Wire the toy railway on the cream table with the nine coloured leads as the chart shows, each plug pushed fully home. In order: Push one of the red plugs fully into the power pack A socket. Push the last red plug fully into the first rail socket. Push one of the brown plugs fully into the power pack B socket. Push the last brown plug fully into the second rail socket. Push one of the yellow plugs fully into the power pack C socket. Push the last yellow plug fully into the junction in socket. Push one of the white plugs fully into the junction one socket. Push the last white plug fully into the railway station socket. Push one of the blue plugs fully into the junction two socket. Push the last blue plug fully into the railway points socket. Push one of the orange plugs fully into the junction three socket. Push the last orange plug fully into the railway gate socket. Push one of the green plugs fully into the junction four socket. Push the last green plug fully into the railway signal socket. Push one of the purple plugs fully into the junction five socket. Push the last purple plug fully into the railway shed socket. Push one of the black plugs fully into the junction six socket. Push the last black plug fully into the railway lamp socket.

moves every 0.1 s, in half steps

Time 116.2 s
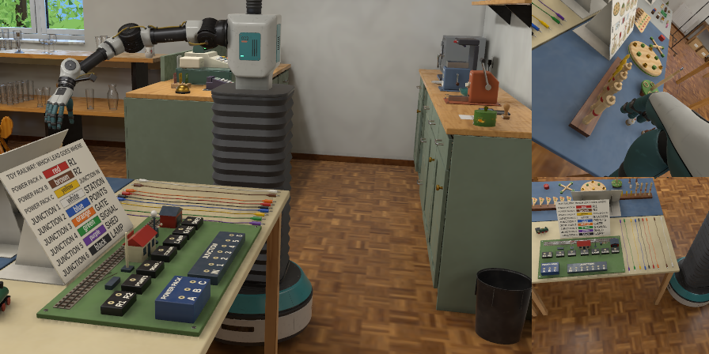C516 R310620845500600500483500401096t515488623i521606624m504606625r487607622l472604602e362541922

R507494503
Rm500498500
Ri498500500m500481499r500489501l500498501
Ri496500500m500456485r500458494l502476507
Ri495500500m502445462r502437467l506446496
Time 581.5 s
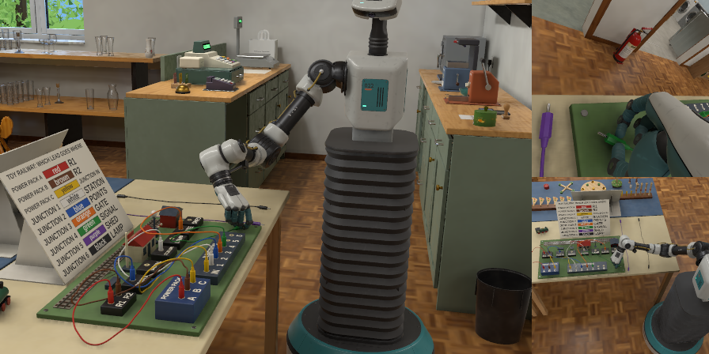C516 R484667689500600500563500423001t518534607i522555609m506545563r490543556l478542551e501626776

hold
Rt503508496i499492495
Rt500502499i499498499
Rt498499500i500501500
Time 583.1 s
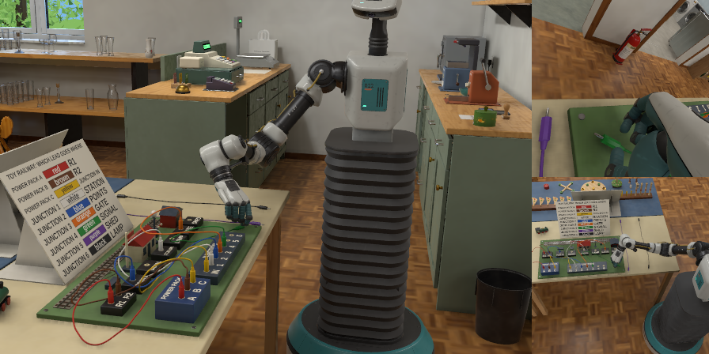C516 R484662689500600500563500423011t518528606i518565608m506543574r490540565l478540559e500625777

R502454501
R501464503l501500500
R501478503
hold
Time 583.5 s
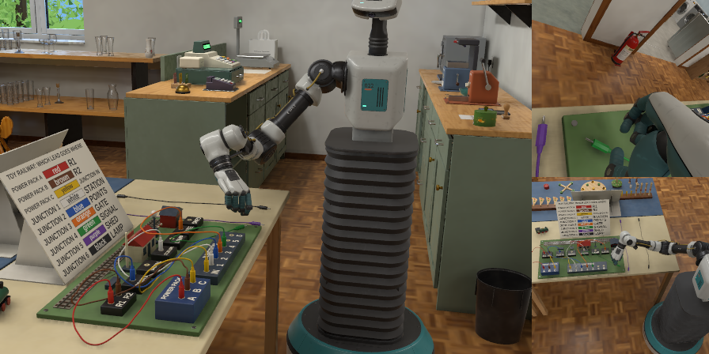C516 R483655689500600500563500423011t518528606i518565608m506543574r490540566l479539559e498623777

R504496501
hold
R502494501501502498500
R493484495505504493500
R485470488509506488500
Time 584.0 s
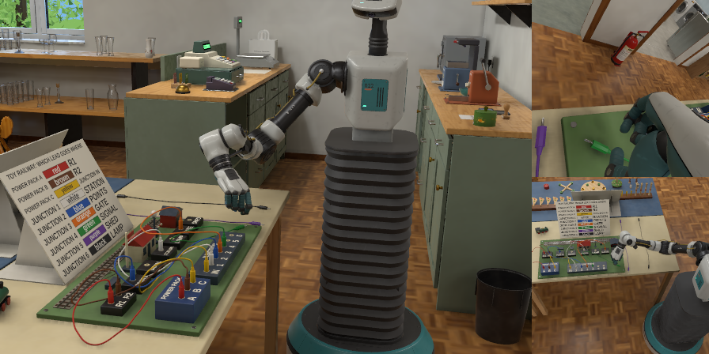C516 R484655689501600500563500422011t518528606i518565608m506543574r490540566l479539559e497622776

R479458483511508483500
R476450480515510478500
R470444478518512475500
R469440475519514473500
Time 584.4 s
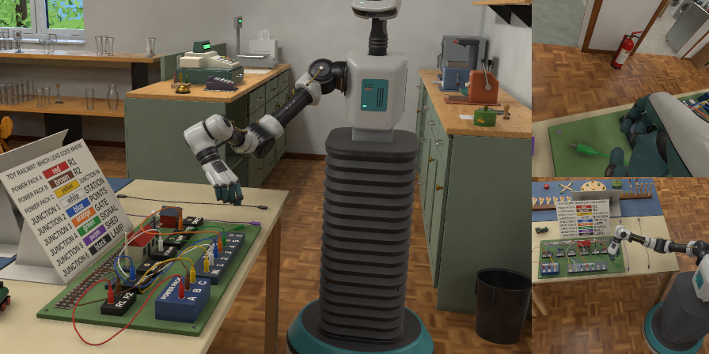C516 R479647685515599509558499418011t518528606i518565608m506543574r490540566l479539559e496613764

R470444478516512474500
R473450481515510478500
R481460488513508484500
R490470492509506488500
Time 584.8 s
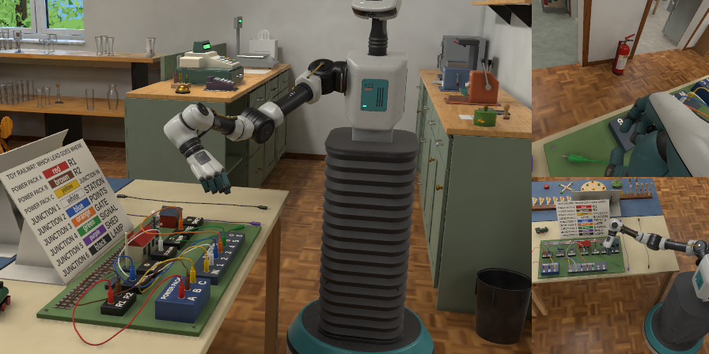C516 R473636680535592519550499413011t518528606i518565608m506543574r490540566l479539559e495598750

R496484499
R501490503
hold
R503496503
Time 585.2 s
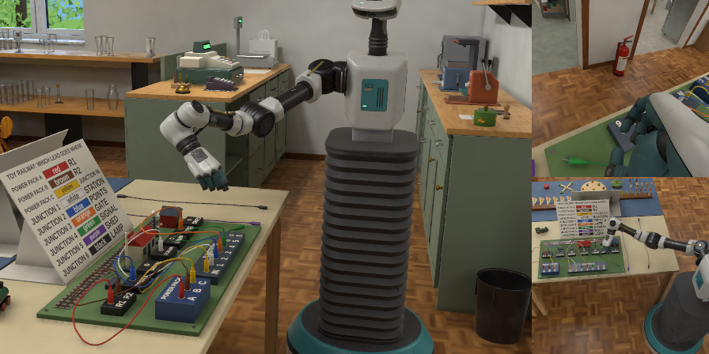C516 R472634680537591520549500413011t518528606i518565608m506543574r490540566l479539559e495594747

hold
hold
hold
hold
R505496504
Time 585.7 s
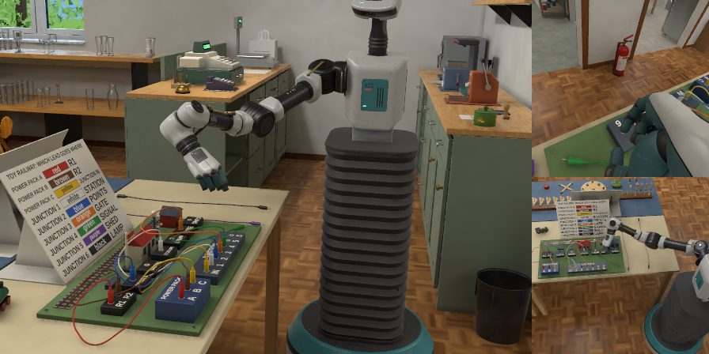C516 R472634680537591520549500413011t518528606i518565608m506543574r490540566l479539559e495594747

R507496505
hold
hold
hold
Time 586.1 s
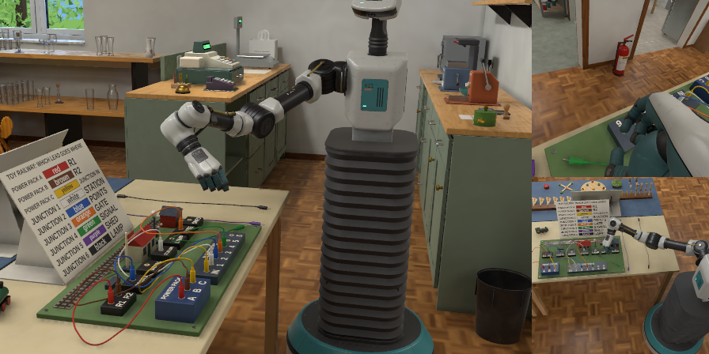C516 R472634680537591520549500413011t518528606i518565608m506543574r490540566l479539559e495594748

R513516511500496500500
R523538518500490500500
R533564526502484501500
R538576530502478501500t500501500i500499499
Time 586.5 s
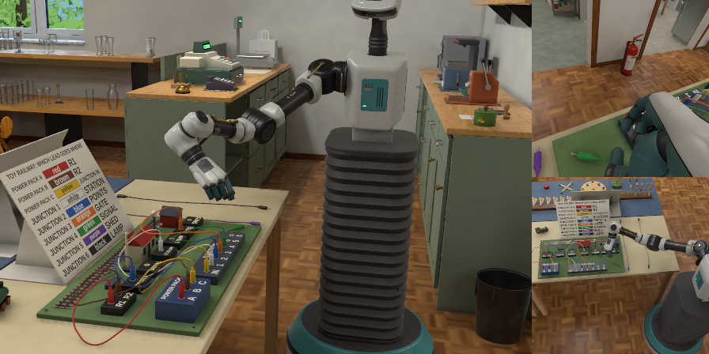C516 R476644683535591524556500417011t518528606i518565608m506543574r490540566l479539559e496599749

R545586534501476498500
R543586532500476500500
R535580526500482500500
R524566516500488500500
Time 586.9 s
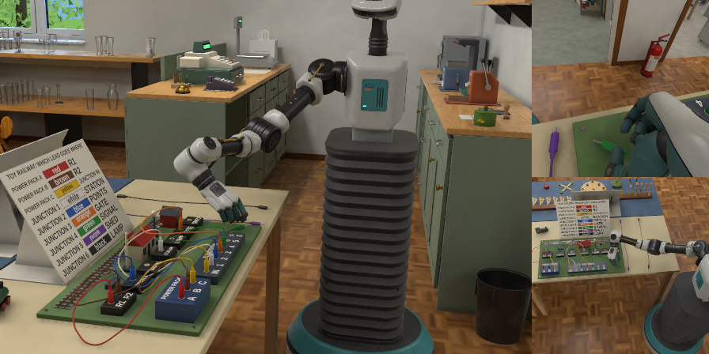C516 R483661689532590529567500426010t518529606i518565607m506543574r490540566l479539559e501607751

R513550509
R507536505
R503516503
hold
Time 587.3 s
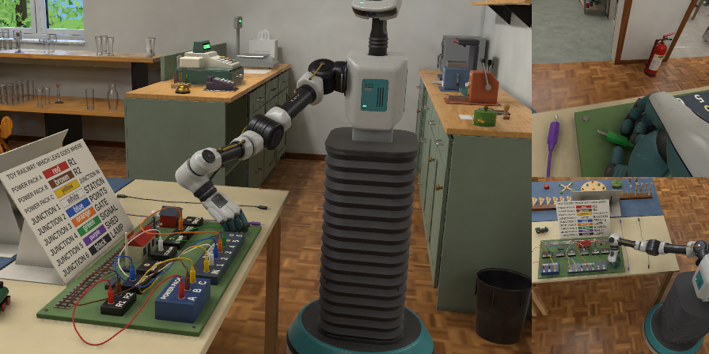C516 R484668689531590529568500427010t518529606i518564607m506543574r490540566l479539559e503604746

Ri500500501
Rt499500501
Rt499504501i500496501
Rt499505500i500495500
Ri500495500
Ri500495500
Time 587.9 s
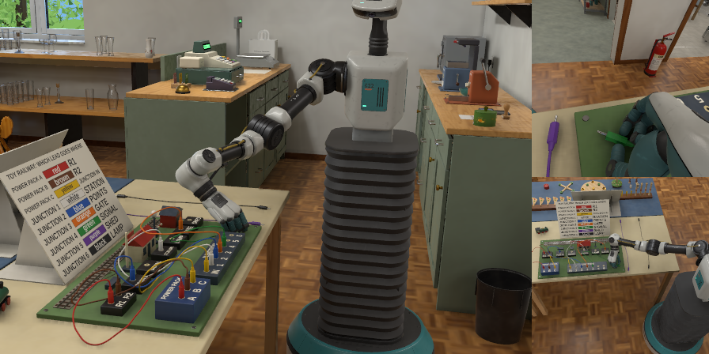C516 R484668689531590529568500427004t518533606i518561608m506543574r490540566l479539559e503604746

R505496504i500495500
Ri501495500
R502498505t500499499i500499499
Rt500502498i500498498m500500497r500500497l500500498
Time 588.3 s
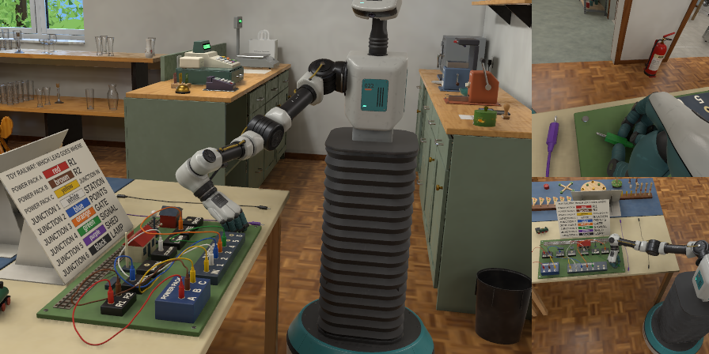C516 R484668689531590529568500427002t518534606i519557608m506543574r490540566l479539559e503604746

Rt500503498i500498498
Rt501505499i501496499m500500497r500500497l501500497
Rm500500497r500500497
Rm500500497l501500498
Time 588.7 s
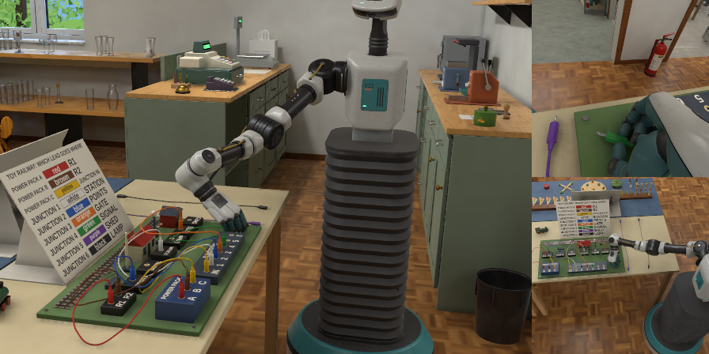C516 R484668689531590529568500427001t518535605i519557607m507543571r490540563l479539557e503603746

Rt500504499m500500497r500500497l500500498
R504492506t500506498i500494498m500500497l500500498
R505472504t501511495i502490495m500500497r500501498l500500498
R503448503499500502500t502514493i503487492m500500497r499501498l500501498
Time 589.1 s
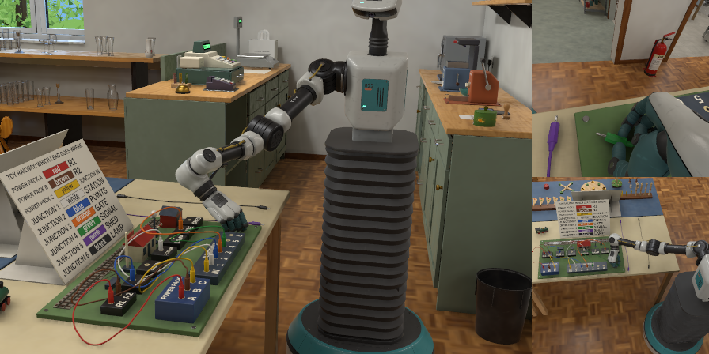C516 R484667689531590529568500427000t518535606i519556608m507544566r491540559l479540554e502606748

R499422497495502509500t501509495i501491495m500500497r499501498
R496412494491504513500t501511494i501489493m500501498l500501498
R491410486486506520500t502513493i503488493r500501498
R486416480481506527500t502514492i503487492m500501499l500501499
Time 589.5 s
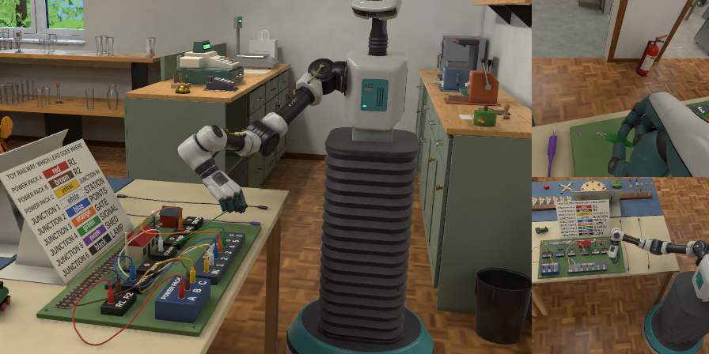C516 R482651687523595523567502425000t518535606i519556608m507544563r490541557l478541552e499611756

R485420477480506531500r500501499l500501499
R485424477479506533500t501509495i502491495m500501499r500501499
R483424476479508533500t501506496i501494496
R485424477479508533500r500501499
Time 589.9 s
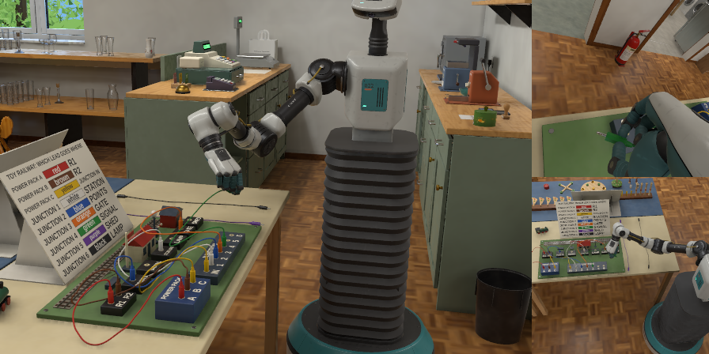C516 R478636682502600508562505422001t518535606i519556608m507545562r490543556l478542551e498612759

R485424477479506533500
R485428477479506533500
R486428475479506533500
R486428475479506533500
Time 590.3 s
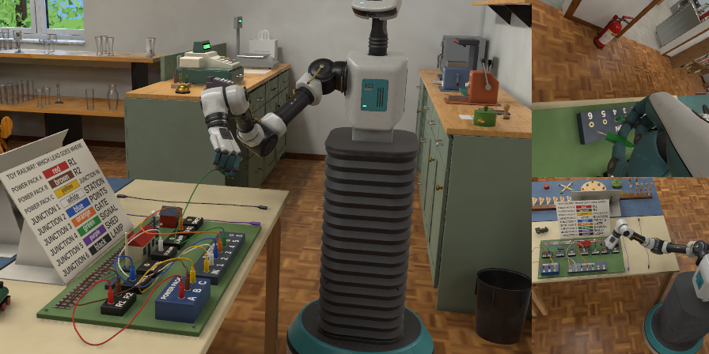C516 R474624677482598495557507418001t518535605i519556607m507546562r490543555l478542551e498612758

R486426475479506533500
R485428477479506533500
R485430477480506531500
R487434478480506529500t501507497i502493497
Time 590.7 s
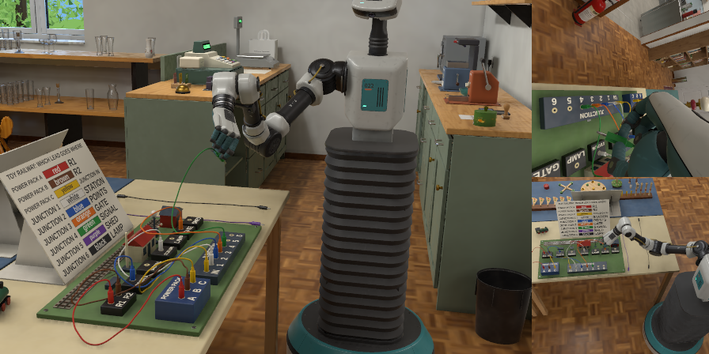C516 R469607670458589481552507415001t518535605i519556607m507546562r490543555l478542551e502611753

R488444482484506526500i501494497
R492458488488504519500
R496472494491502512500
hold
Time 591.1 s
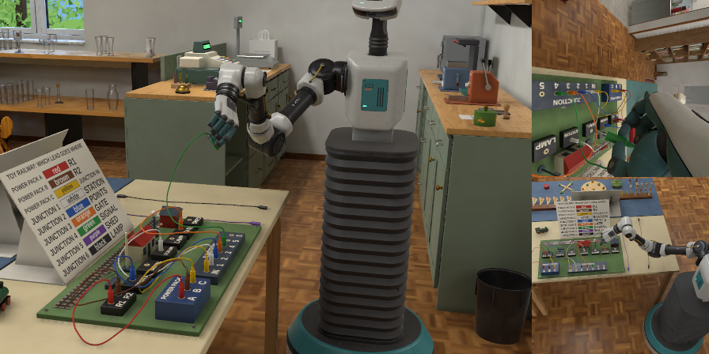C516 R466598667445580475548505413001t518535606i519556607m507546562r490543555l478542551e504610750

hold
hold
hold
R503496499
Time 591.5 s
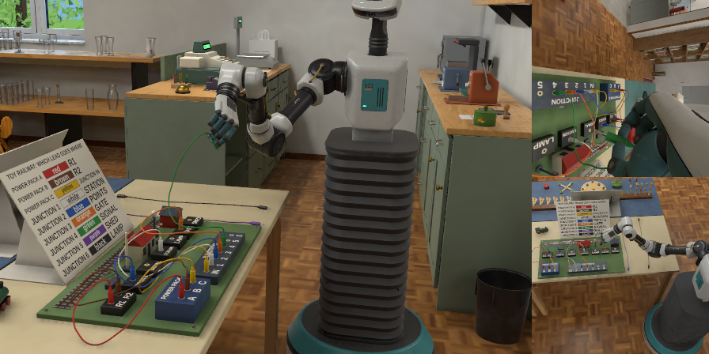C516 R466598667445580474548505413001t518535606i519556607m507546562r490543555l478542551e504610750

R503498499
hold
hold
hold
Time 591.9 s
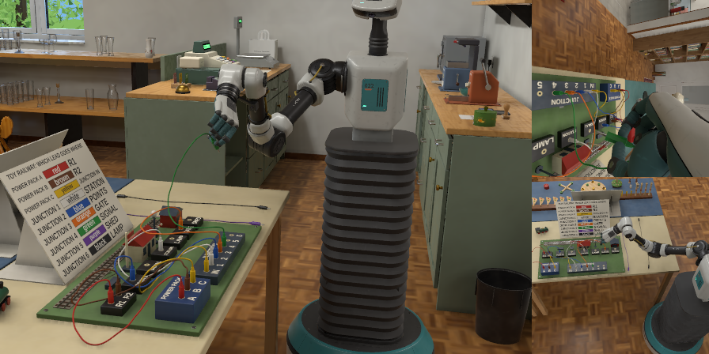C516 R466599667445580474548505413001t518535606i519556607m507546562r490543555l478542551e504610750

hold
B503500500
B510500500
B520500501
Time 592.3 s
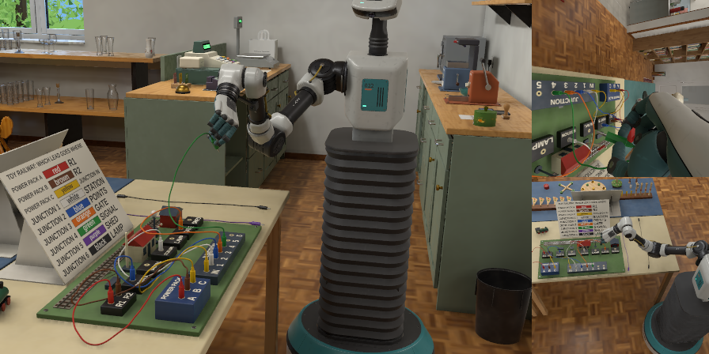C516 R466598666445580474548505413001t518535606i519556607m507546562r490543555l478542551e504610749

B529500501
B536500501
B542501501
B546501501
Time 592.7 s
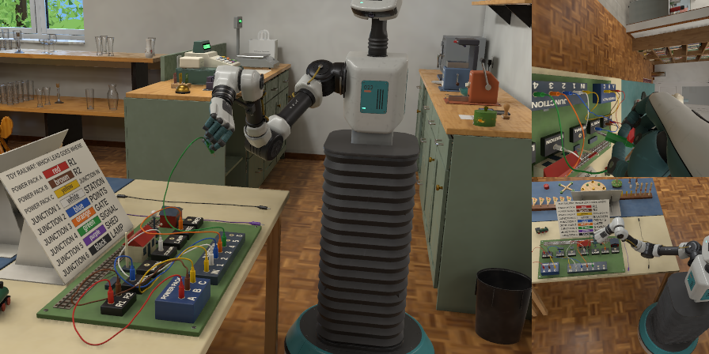C516 R464599651445580474549505413001t518535606i519556607m507546562r490543555l478542551e502610735

B546500501
B545500501
B541500502
R502494505 B536501501
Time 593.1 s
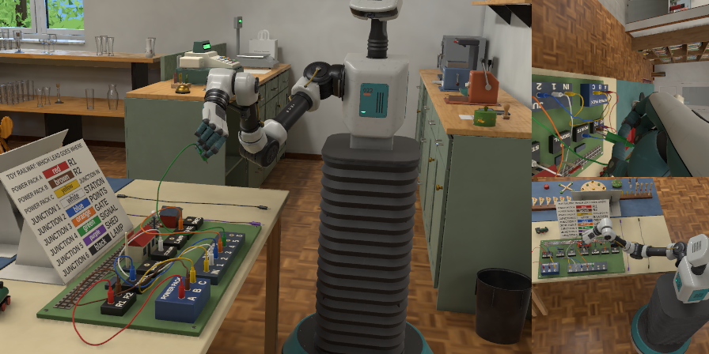C516 R461599633445580474549505413001t518535606i519556607m507546562r490543555l478542551e498610717

B528500501
B519500500
R503492508500500500500 B509500501
R502494507
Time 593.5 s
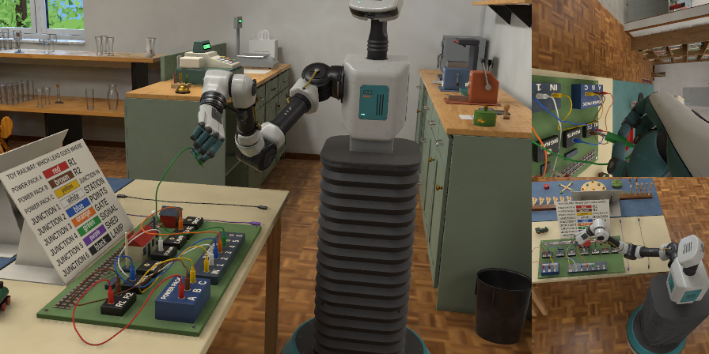C516 R459599624445580474549506413001t518535606i519556607m507546562r490543555l478542551e497610708

hold
hold
hold
hold
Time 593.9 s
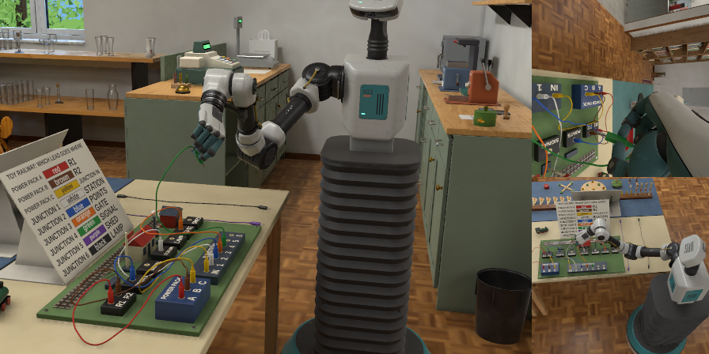C516 R460598625446580474549505413001t518535606i519556607m507546562r490543555l478542551e497610708

hold
hold
hold
hold
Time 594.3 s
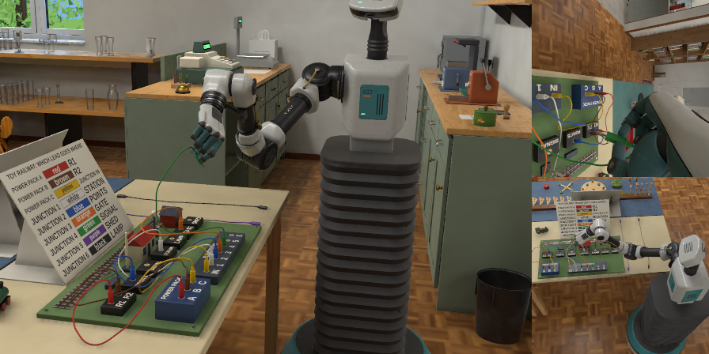C516 R460599624446580474549505413001t518535606i519556607m507545562r490543555l478542551e497610708

hold
R496506483496502505500
R487518463493502512500
R480530441488502519500i502492496
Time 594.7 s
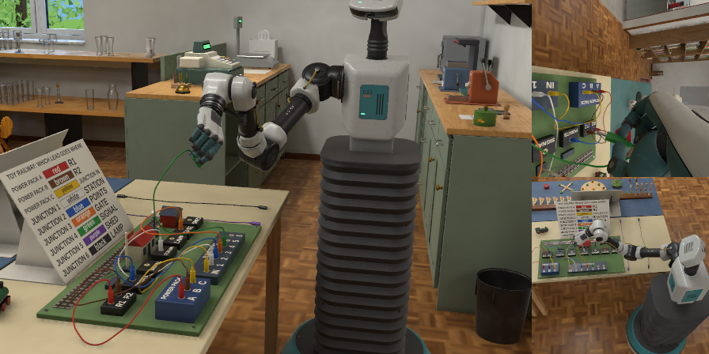C516 R458601621443577473548505412001t518535606i519556607m507545562r490543555l478542551e499611707

R474536428485504522500t501509496i502491495
R471542420484506526500t501511495i502489494
R469544415481506527500t501513494i501488493
R465548414480504529500t501514492i502487491
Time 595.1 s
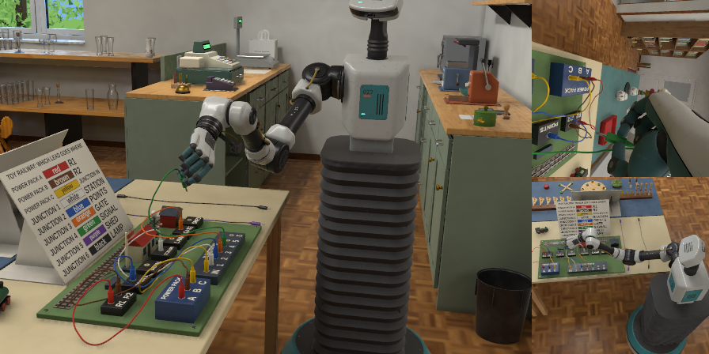C516 R451609604430564468544503410001t518535606i520556608m507545562r490543555l478542551e507611701

R462554421480504529500t502516491i502485489
R458564443484504526500
R454578469485504522500t503517491i502484490
R450580508490502515500
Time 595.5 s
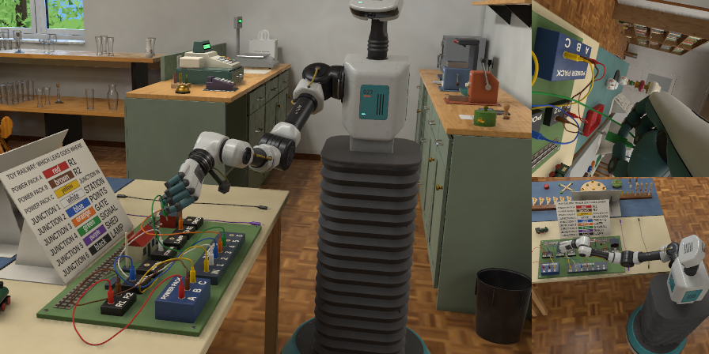C516 R442622591420548464541501409000t518536606i519556607m507545562r490543555l478542551e511608697

R453580540
R452578557t502515492i502486491
R458576559t502510495i502489494
R462572554t501507497i500492496
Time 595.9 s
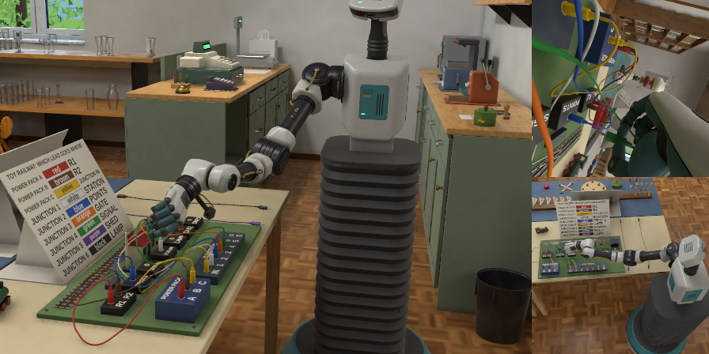C516 R432639600419545463541500409000t518536606i520556608m507545562r490543555l478542551e506614705

R470566544
R482556530
R494542515
R500522506
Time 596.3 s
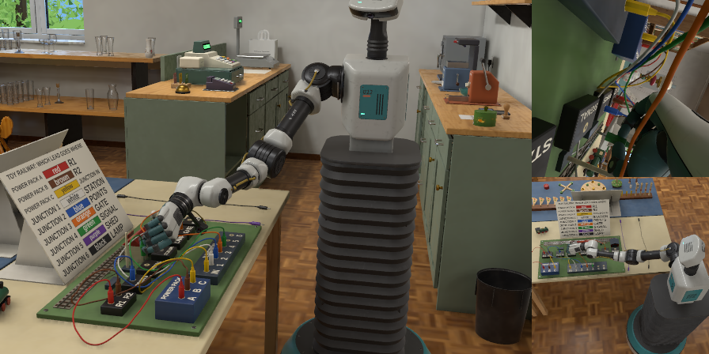C516 R427652607419545463541500409001t518535606i519556608m507545562r490543555l478542551e504617708

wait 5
R504494501
hold
hold
hold
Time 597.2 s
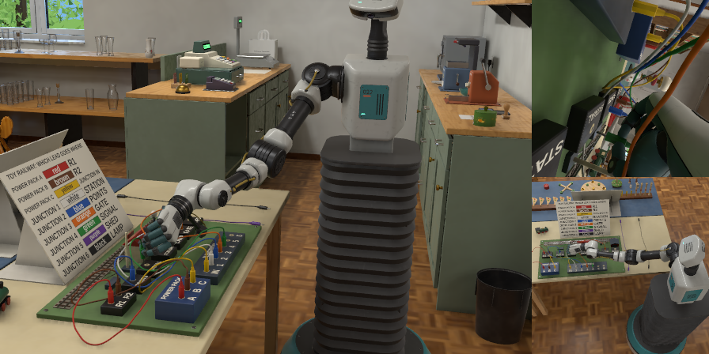C516 R427653607419545463541500409001t518535607i519556608m507545562r490543555l478542551e504616708

R510496506
R515498510
hold
hold
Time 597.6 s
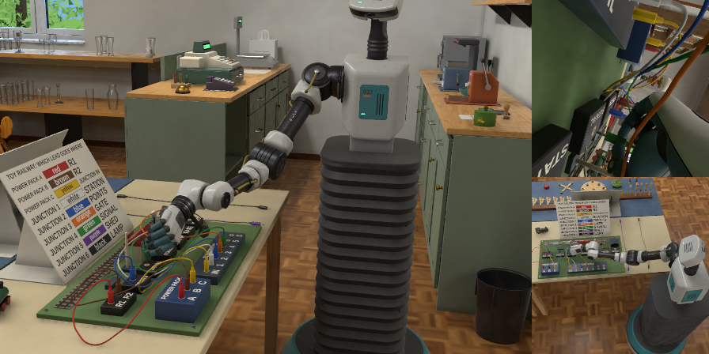C516 R429653608419545463541500409001t518535607i519556608m507545562r490543555l478542551e505619710

hold
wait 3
R503496503
R503498503
R503502503
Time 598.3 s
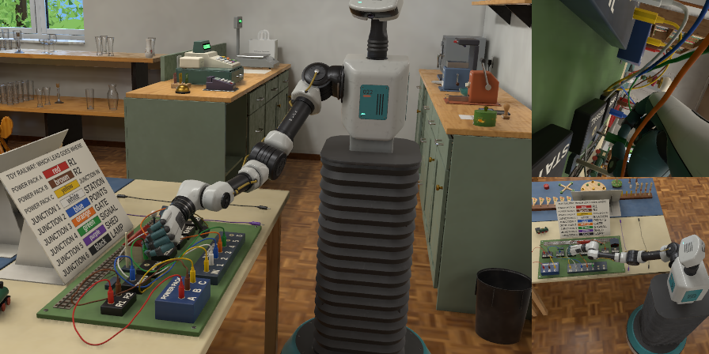C516 R428654608419545463541500409001t518535607i518556608m507545562r490543555l478542551e505619710

R504502501
R504502501
hold
hold
hold
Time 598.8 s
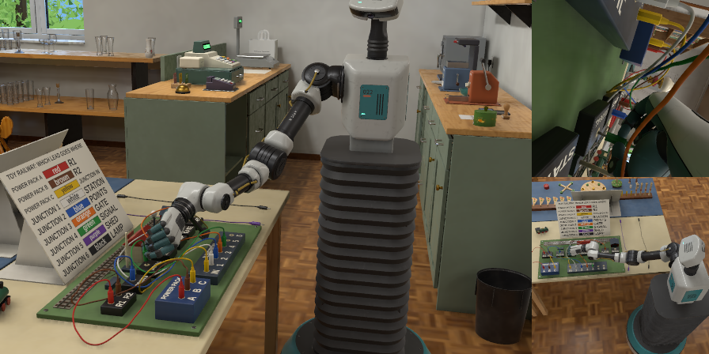C516 R428655608419545463541500409001t518535607i518556608m507545562r490543555l478542551e505618710

R505500504
R507504505
R507504505
R504506506t501510495i502490495
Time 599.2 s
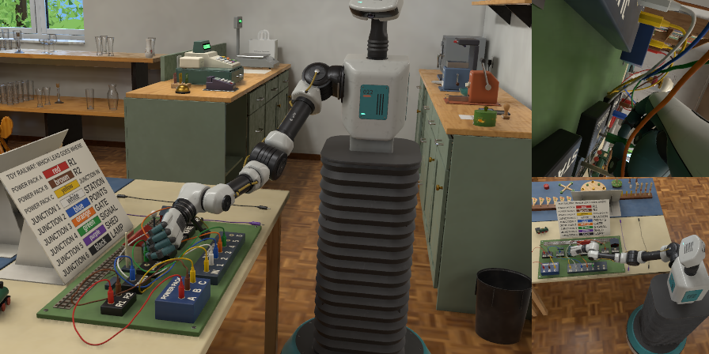C516 R429655608418544463541500409001t518535606i518556608m507545562r490543555l478542551e505619710

R502508505t501512494i502488493
R502510505t502513493i503487492
R504510506t502515491i502485490
Rt502516490i500483488
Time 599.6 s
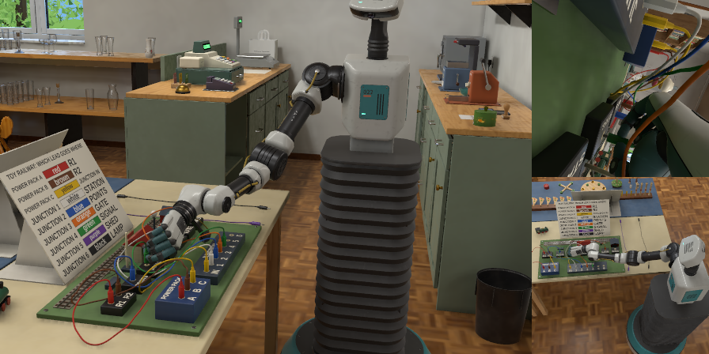C516 R429657608418545463541500409000t516536606i518556609m507545562r490543555l478542551e505619710

Rt503517490
Ri504483488
R503502503
R502504505
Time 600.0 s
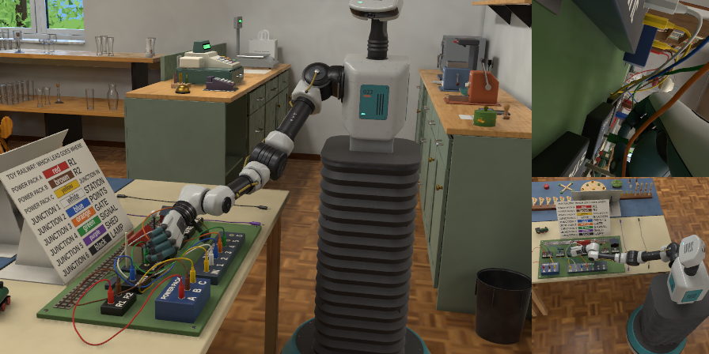C516 R429657608418544463541500409000t516536606i518556609m507545562r490543555l478542551e505619710

R502508505
R502512505
R502516505
R502518505
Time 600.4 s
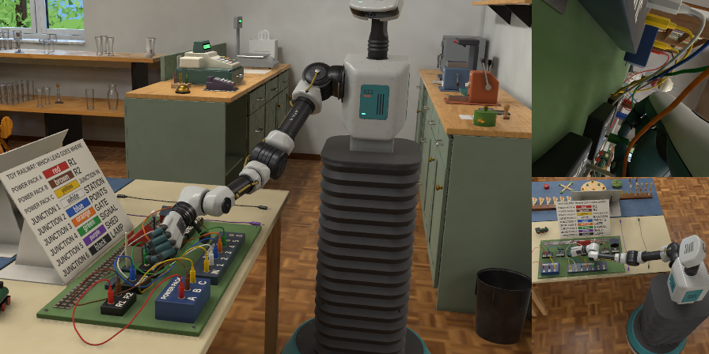C516 R429657608418544463541499409000t515536606i518556609m507545562r490543555l478542551e505618709

R502522507
R503524508
R503526508
R503526508
